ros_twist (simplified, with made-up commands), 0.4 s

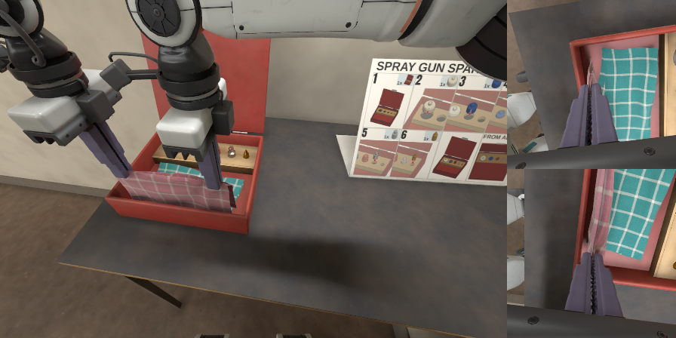R 385 73 151, 0 0 -100, 99 -16 0, 3. L 414 258 150, -1 0 -100, 99 -15 0, 3. Head 0 48. Camera 149 0 445, 67 0 -74, 0 -100 0

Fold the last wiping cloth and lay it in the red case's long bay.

right_twist: {linear: {x: 0.044, y: -0.008, z: -0.106}, angular: {x: 0.00, y: 0.00, z: 0.00}}
right_gripper: {position: 0.000}
left_twist: {linear: {x: 0.044, y: -0.007, z: -0.105}, angular: {x: 0.00, y: 0.00, z: 0.00}}
left_gripper: {position: 0.003}
head: {pan: 0.00, tilt: 0.00}
